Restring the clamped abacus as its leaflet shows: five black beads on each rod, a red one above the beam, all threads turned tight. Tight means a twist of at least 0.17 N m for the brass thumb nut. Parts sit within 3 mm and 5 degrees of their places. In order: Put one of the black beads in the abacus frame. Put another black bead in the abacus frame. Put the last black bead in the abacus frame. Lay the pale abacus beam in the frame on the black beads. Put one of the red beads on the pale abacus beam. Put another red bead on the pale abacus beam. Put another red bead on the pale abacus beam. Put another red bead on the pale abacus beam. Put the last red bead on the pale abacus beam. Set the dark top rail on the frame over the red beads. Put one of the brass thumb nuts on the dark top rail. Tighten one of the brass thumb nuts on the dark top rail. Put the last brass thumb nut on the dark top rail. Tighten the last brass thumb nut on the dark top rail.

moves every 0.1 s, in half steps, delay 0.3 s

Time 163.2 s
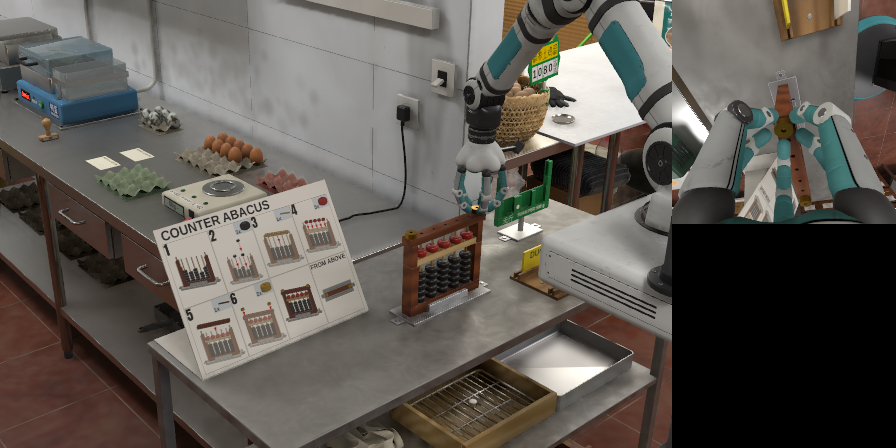C525 R578697704500600499461500408032t500476646i523493646m514519646r486519646l477492646e608566634

R503504499500468500500t500504500i496501500m497496500r503497500l504501500
Rr503497500l504501500
R501500498t500504500i496501500m497496500r503496500l504501500
Rt500504500i496501500l504501500
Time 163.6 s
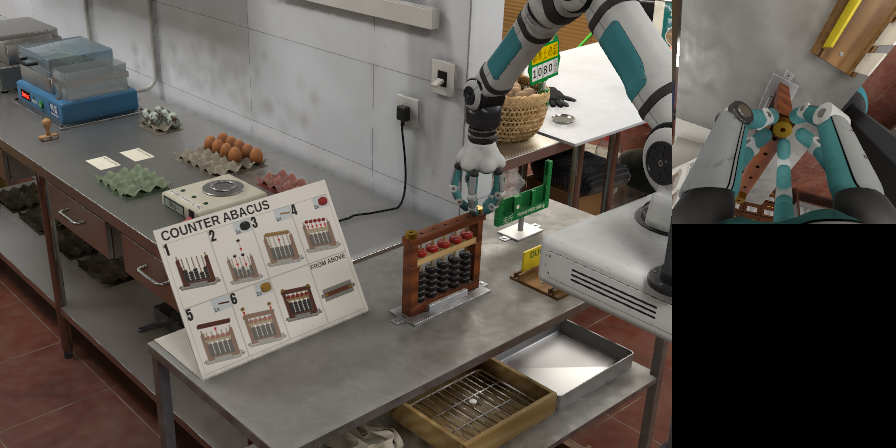C525 R578697704500600500523500403030t500477646i522493646m513518647r486518646l478493646e608566634

Rt500500501i499500500m499499500r500499500l501500500
R503500499500502500500t500502498i495501497m496495496r503495496l506502496
R503500499500532500500t500506496i491503494m493491493r507491493l511504493
R501498498500574500500t500508495i489504493m492490492r508489492l513505492
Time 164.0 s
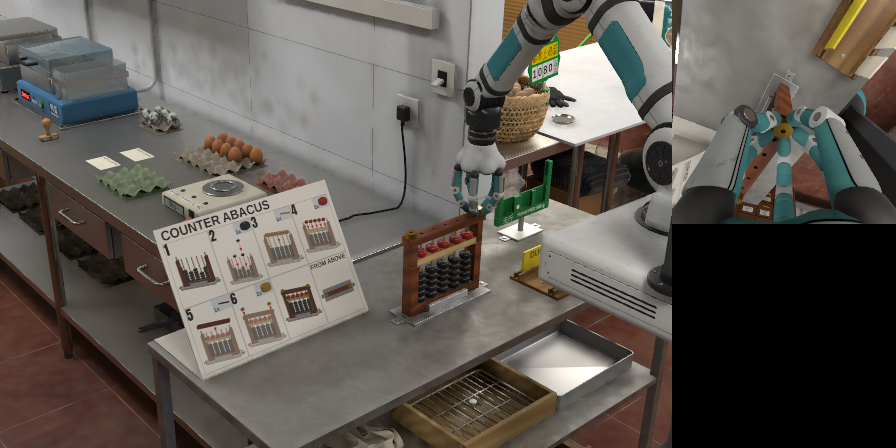C525 R578698704500600500523500403021t500481646i518494647m511514647r489516647l481494647e608566634

R503496499500598500500l513504493
R503496499500604500500t500509496i488504494m491490493r508488493l515503493
R503496499500606500500t500510495i487505492m490488491r509487491l517504491
R503496499500606500500t500511494i485505491m489487490r510486490l518504490
